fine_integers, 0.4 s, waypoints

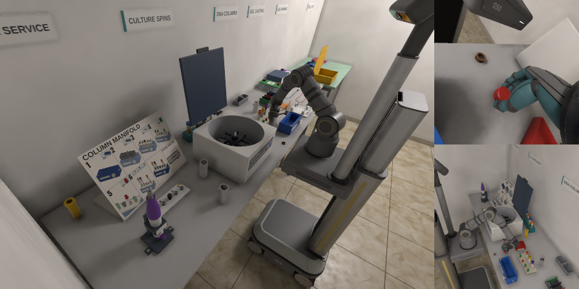R 357 -118 780, 0 0 -100, -31 95 0, 31, tips 13 17 105, 18 60 105, 3 60 105. Base. Camera 23 1004 1517, 44 -67 -60, -81 -58 5
35665,-11784,78017,4897,-31009,16,3120,1321,1664,10467,1789,6041,10545,310,6047,10517,0,0,0

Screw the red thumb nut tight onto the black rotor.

35664,-11815,78013,4896,-31010,17,1446,1301,2418,10338,1795,5459,10467,305,5713,10445,48,-2,6
